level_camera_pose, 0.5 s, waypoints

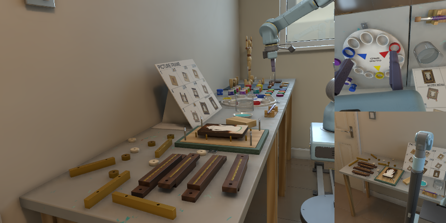R 522 116 1405, 7 100 -4, -35 -1 -94, 72. Base. Camera 304, -1 20 98, 100 7 0
R630529601507600496465499406072 B500500500

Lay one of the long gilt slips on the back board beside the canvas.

R630529601508600497465499406072 B500549500
